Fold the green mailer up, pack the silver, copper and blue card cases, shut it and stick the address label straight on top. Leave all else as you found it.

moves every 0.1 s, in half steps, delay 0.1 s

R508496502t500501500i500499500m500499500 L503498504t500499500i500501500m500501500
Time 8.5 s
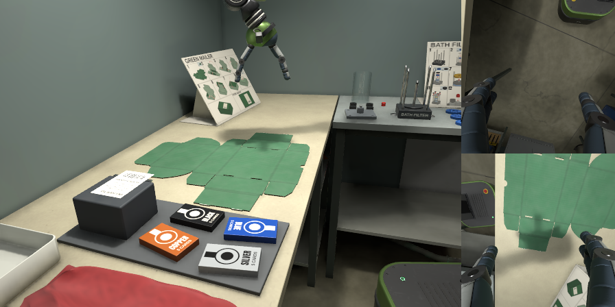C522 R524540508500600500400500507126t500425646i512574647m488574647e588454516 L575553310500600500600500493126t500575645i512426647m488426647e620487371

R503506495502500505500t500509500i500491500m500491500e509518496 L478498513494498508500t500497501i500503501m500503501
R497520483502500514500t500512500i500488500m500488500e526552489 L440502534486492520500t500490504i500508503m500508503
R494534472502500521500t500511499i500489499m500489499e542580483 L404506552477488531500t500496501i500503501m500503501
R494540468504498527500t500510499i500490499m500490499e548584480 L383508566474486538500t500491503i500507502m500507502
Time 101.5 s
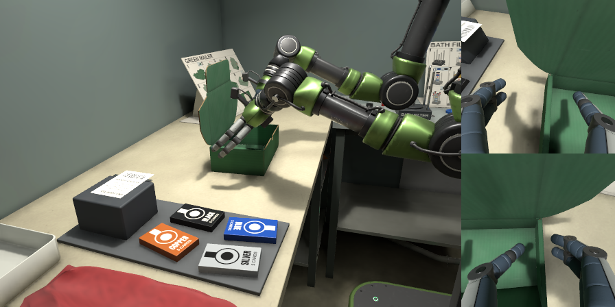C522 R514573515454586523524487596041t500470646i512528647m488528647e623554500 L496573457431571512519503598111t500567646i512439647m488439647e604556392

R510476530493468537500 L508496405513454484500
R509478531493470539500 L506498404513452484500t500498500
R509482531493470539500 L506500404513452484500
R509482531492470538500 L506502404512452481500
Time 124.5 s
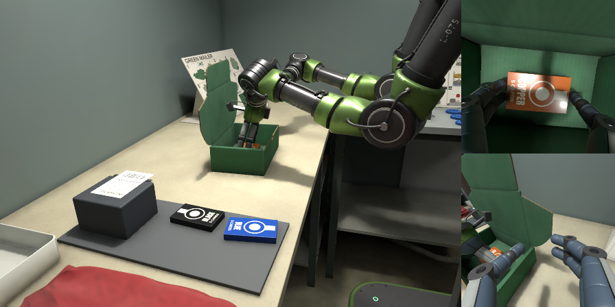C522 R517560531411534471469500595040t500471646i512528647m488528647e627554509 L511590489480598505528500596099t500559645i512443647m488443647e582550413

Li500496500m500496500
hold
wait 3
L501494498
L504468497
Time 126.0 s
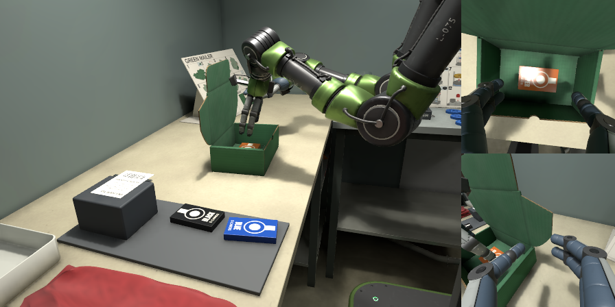C522 R517560531411534471469500595040t500471646i512528647m488528647e627554509 L514571488480598505528500596107t500563645i512438647m488438647e580549415

hold
L498498456t500496500i500504500m500504500
L495500412500498500500t500488500i500512500m500512500
L492502375500496500500t500488500i500512500m500512500
L493502360500496500500t500488500i500512500m500512500
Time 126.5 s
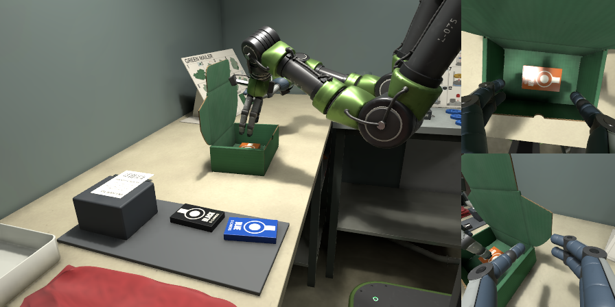C522 R517561531411534471469500595040t500471646i512528647m488528647e627554509 L514571483480598505528500596098t500558646i512443647m488443647e581550412

L492502357500496500500t500498500i500502500m500502500
L492502357500496500500t500493500i500505500m500506500
L492502357500496500500t500499500i500501500m500501500
L492502357498496499500t500493500i500505500m500505500
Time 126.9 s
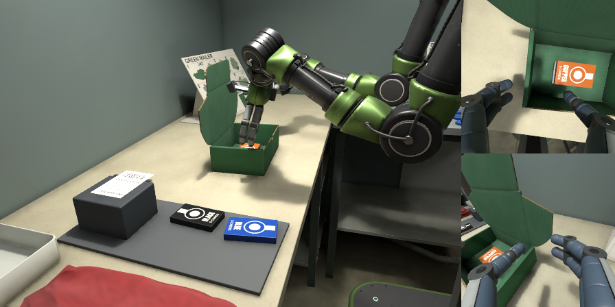C522 R517560531411534471469500595040t500471646i512528647m488528647e627554509 L513571461480598506526500597079t500549646i512452647m488452647e587553402

L492502357498496499500t500499500i500502500m500502500
L494502358499494502500t500495500i500504500m500504500
L494506358t500501500i500501500m500500499
L494508358499494506500t500502500i500499500m500499500
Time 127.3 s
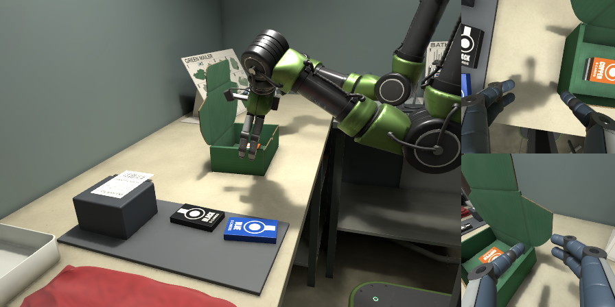C522 R517560531411534471469500595040t500471646i512528647m488528647e627554509 L512572439480598505524500597071t500544646i512456647m488456647e593555395

L493514360499496511500i500499500
L493520360498496513500
L493522360499496515500
L495524360499496515500
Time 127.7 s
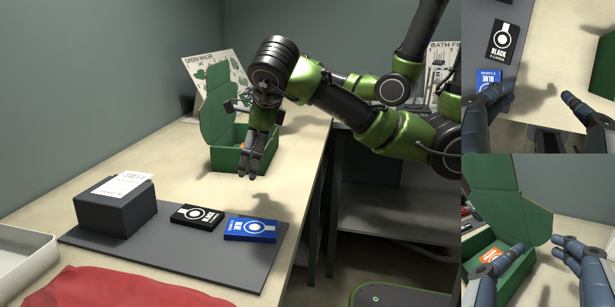C522 R517560531411534471469500595040t500471646i512528647m488528647e627554509 L511573417475597505521500598073t500546646i512456647m488455647e599556391

L495528365498494513500
L496536377
L495554410498496490500
L495566444498498477500
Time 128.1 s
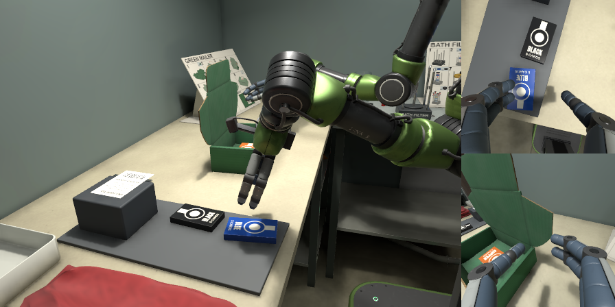C522 R517560531411534471469500595040t500471646i512528647m488528647e627553509 L510578396469595504519502598073t500546646i512456647m488455647e603556389

L498554474498500477500
L499532488
L502512496499500493500
hold
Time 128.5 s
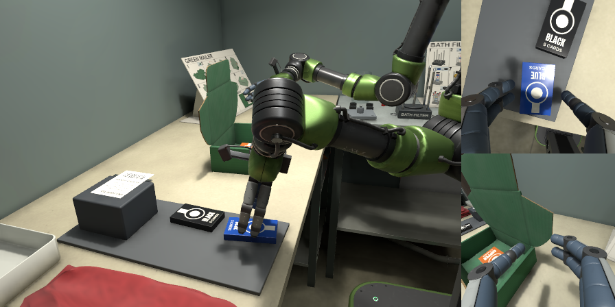C522 R517561531411534471469500595040t500471646i512528647m488528647e627553509 L509587389478598504519500598073t500546646i512456647m488455647e599556388

hold
hold
L501510498
L501520498
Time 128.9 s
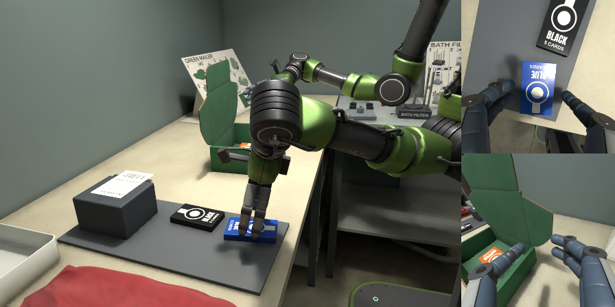C522 R517560531411534471469500595040t500471646i512528647m488528647e627554509 L510587389480598504518500598073t500546646i512456647m488455647e599556388

L503528499500498500500
L503528499
L503520499
hold
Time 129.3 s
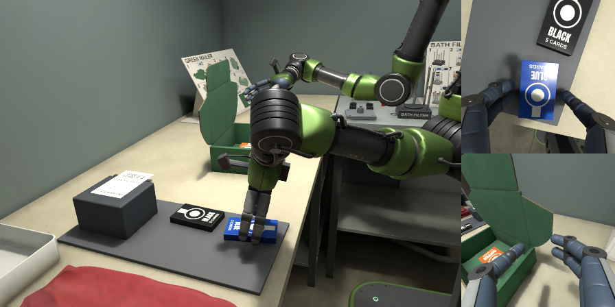C522 R517560531411534471469500595040t500471646i512528647m488528647e627554509 L510591389480598504518500598073t500546646i512456647m488455647e600556388

hold
hold
Lt500495500i500505500m500505500
hold
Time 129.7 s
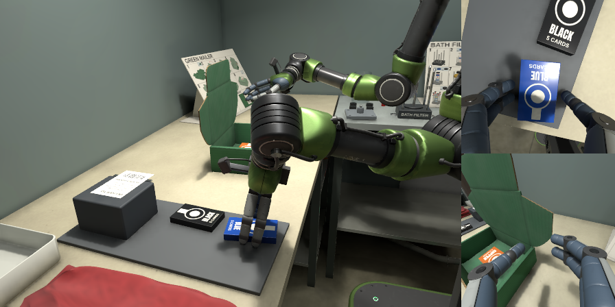C522 R517560531411534471469500595040t500471646i512528647m488528647e627553509 L510592389480598503518500598073t500546646i512456647m488455646e600556388

Lt500495500i500505500m500505500
Lt500495500i500505500m500505500
Lt500495500i500505500m500505500
Lt500495500i500505500m500505500
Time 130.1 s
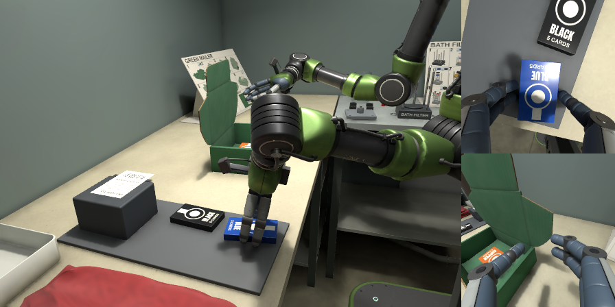C522 R517560531411534471469500595040t500471646i512528647m488528647e627553509 L510592389480598503518500598062t500539646i512462647m488458646e600556388

Lt500500499i500505500m500505500
Lt500501500i500500499m500505501
hold
Li500499500m500505500
hold
Lm500505500
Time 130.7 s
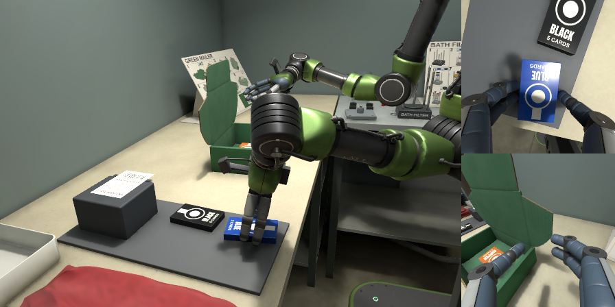C522 R517560531411534471469500595040t500471646i512528647m488528647e627553509 L510592389480598503518501598059t500539646i512463646m488462647e600556388

Lm500505500
hold
Lt500498500i500502500m500501500
Lt500492499i500506500m500505500
Lt500487498i500509499m500509499
Lt500486497i500510498m500511498
Lt500486497i500512498m500513498
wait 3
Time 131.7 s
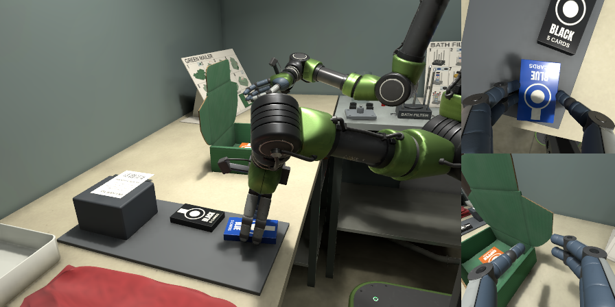C522 R517560531411534471469500595040t500471646i512528647m488528647e627553509 L510592389480598503518501598055t500536645i512464647m488464646e600556388

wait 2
L502484501500500504500
L502452501502500510500
L503422513501500516500
L504402531502500523500
L507408564500502518500
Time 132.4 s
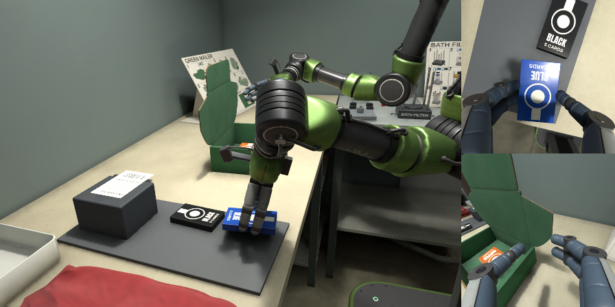C522 R517560531411534471469500595040t500471646i512528647m488528647e627554509 L509585389475597503518501598055t500536645i512464647m488464646e601556389

L508432598501504507500
L506454624500504496500
L505470640501504489500
L505478644500504487500
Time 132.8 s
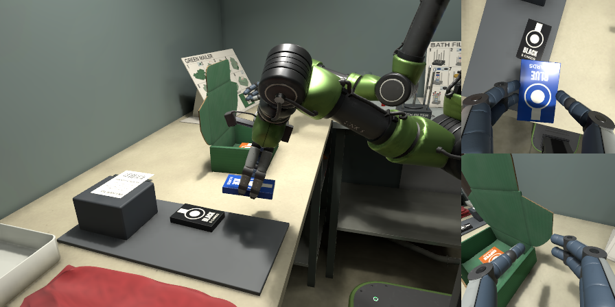C522 R517560531411534471469500595040t500471646i512528647m488528647e627554509 L510575404471596503519503598055t500536645i512464647m488464646e602556390

L507482645501506485500
L509484644502506487500
L511486645
L511488645502504496500
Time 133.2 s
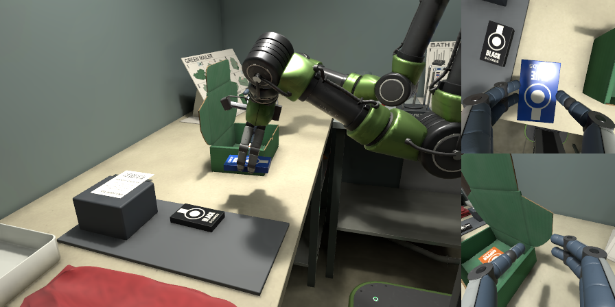C522 R517560531411534471469500595040t500471646i512528647m488528647e627554509 L510572427478598504522501598055t500536645i512464647m488464646e595555392

L513490646501506498500
L513492646
L513492646502506501500
L513492646
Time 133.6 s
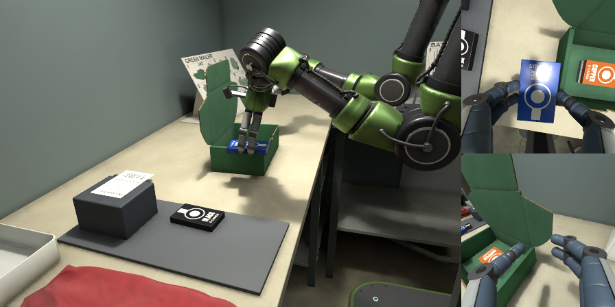C522 R517560531411534471469500595040t500471646i512528647m488528647e627554509 L511571450480598504524501597055t500536645i512464647m488464646e590554398

L512492643502506501500
L512494643
L510498642503506499500
L508518625
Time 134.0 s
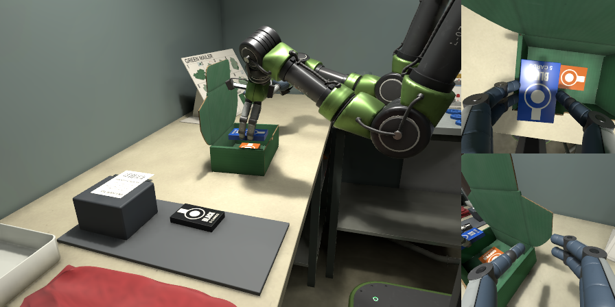C522 R517560531411534471469500595040t500471646i512528647m488528647e627554509 L512570473480598504527501596055t500536645i512464647m488464646e584552406

L501550595
L497576559502502501500
L493588528
L495574509
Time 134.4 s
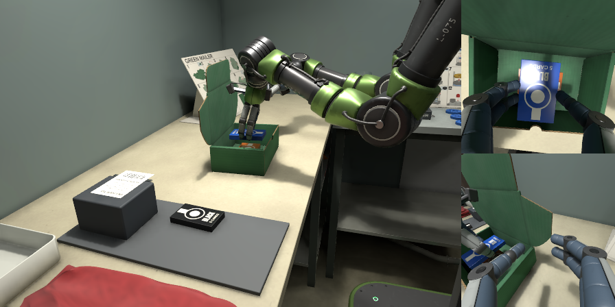C522 R517561531411534471469500595040t500471646i512528647m488528647e627554509 L512578488481598505528501596055t500536645i512464647m488464646e580549414

L498548499
hold
hold
hold
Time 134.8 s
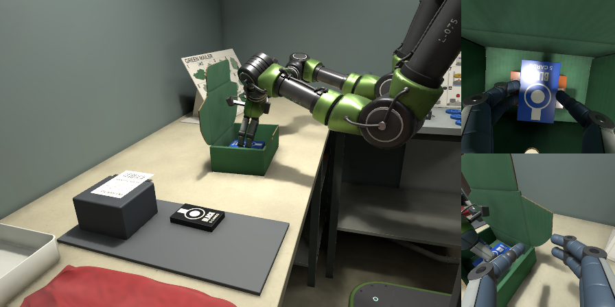C522 R517560531411534471469500595040t500471646i512528647m488528647e627554509 L511586489480598506528500596055t500536645i512464647m488464646e581549413

hold
hold
hold
L500498496
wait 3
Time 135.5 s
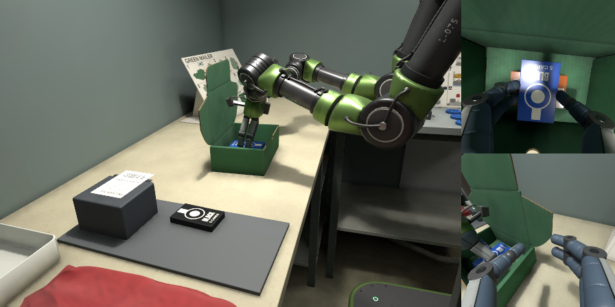C522 R517560531411534471469500595040t500471646i512528647m488528647e627554509 L511586488480598506528500596055t500536645i512464647m488464646e582549413

hold
L501500498t500494499i500506499m500506499
Lt500501500i500501500m500501500
Lt500501500i500498500m500498500
Lt500502500i500497500m500497500
Lt500503500i500496500m500495500
Lt500507500i500493500m500492500
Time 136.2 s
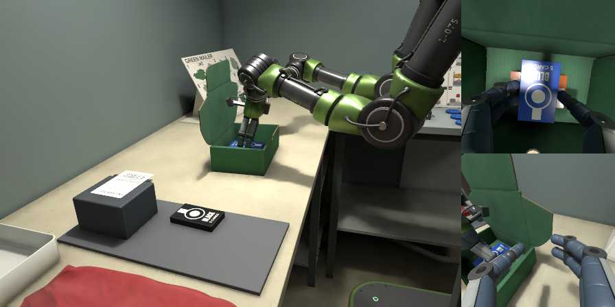C522 R517560531411534471469500595040t500471646i512528647m488528647e627554509 L511586488480598506528500596059t500539645i512463647m488463646e581549413

Lt500506500m500491500
Lm500492500
Lm500494500
hold
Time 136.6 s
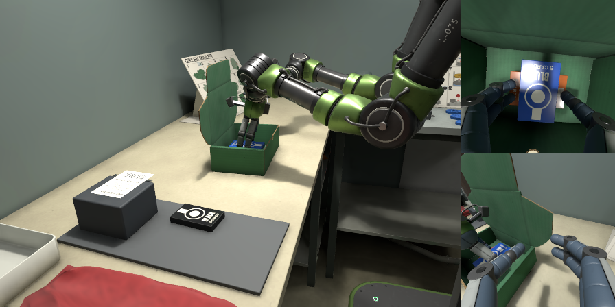C522 R517560531411534471469500595040t500471646i512528647m488528647e627554509 L511586488480598506528500596072t500545645i512457647m488455646e581549413

Lm500498501
hold
L502486496m500502500
L505460496m500504500
L512432495
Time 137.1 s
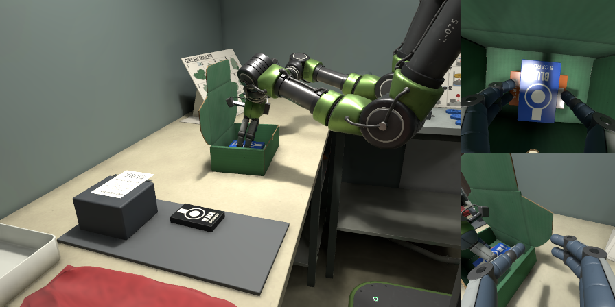C522 R517560531411534471469500595040t500471646i512528647m488528647e627554509 L511586488480598506528500596074t500545645i512456647m488452647e581549413

L517408493
L520414492
L514440494
L509470496
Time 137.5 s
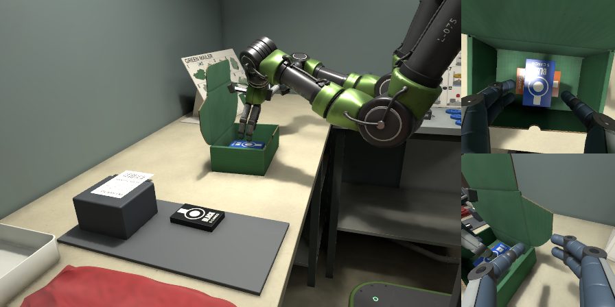C522 R517560531411534471469500595040t500471646i512528647m488528647e627554509 L513574488480598506528500596072t500545645i512456647m488455647e581549414

hold
hold
hold
hold
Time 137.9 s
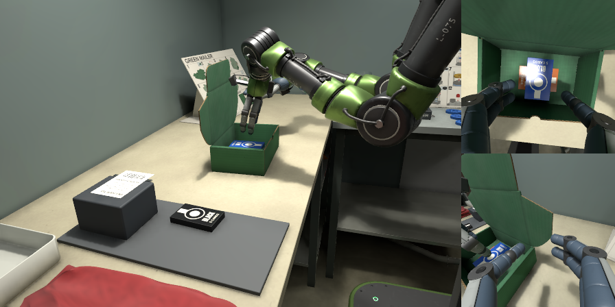C522 R517560531411534471469500595040t500471646i512528647m488528647e627554509 L514571487480598506528500596072t500545645i512456647m488455647e580549414

hold
L492494480508508511500t500495500i500504500m500504500
L482488461516516522500t500488500i500512500m500512500
L475486444524522532500t500488500i500512500m500512500
L471484438527524536500t500488500i500512500m500512500
L470484435527524539500t500498500i500502500m500502500
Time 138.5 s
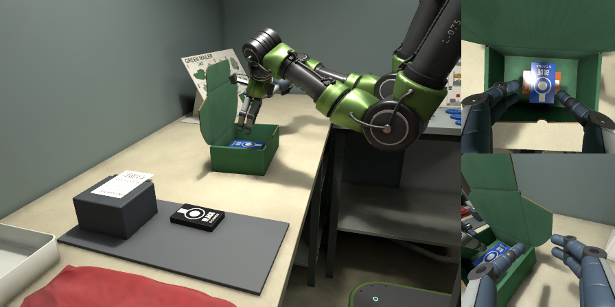C522 R517561531411534471469500595040t500471646i512528647m488528647e627554509 L512570484472595513535497594054t500536645i512465647m488464647e583551410

L468484434526524538500t500493499i500505499m500505499
L467484436526524538500t500499500i500501500m500502500
L469484437526524538500t500494499i500505499m500506499
L469484437527524539500t500500501i500502500m500502500
